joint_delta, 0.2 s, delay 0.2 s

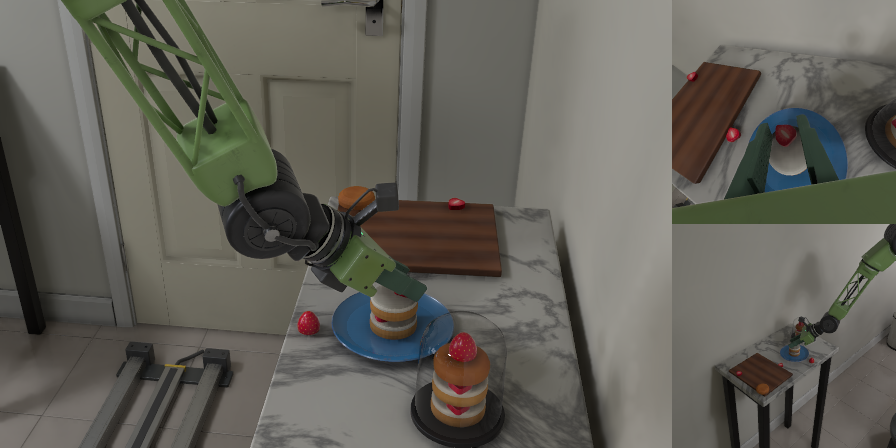R joints 2 35 118 23 -24 167, 922 -67 62, 74 -18 -64, -24 -97 0, 33. Torso joints 572. Base. Camera 361 -632 604, 54 68 -50, 78 -62 -1

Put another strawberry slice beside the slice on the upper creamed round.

R492495481538520467500 B500500500
